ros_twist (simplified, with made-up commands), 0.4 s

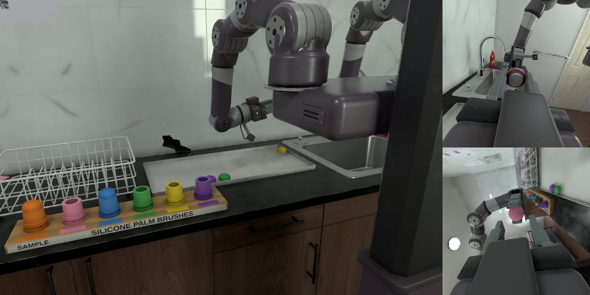R 435 -61 264, 1 100 -9, 1 -9 -100, 55. L 435 6 260, 1 -98 18, -100 -1 -1, 40. Base. Camera -492 554 451, 89 -32 -31, -34 -94 -2

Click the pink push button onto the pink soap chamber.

right_twist: {linear: {x: 0.014, y: 0.070, z: -0.005}, angular: {x: 0.00, y: 0.01, z: -0.14}}
right_gripper: {position: 0.055}
left_twist: {linear: {x: 0.000, y: 0.000, z: 0.000}, angular: {x: 0.00, y: 0.00, z: 0.00}}
left_gripper: {position: 0.027}
cmd_vel: {linear: {x: 0.000, y: 0.000}, angular: {z: 0.000}}
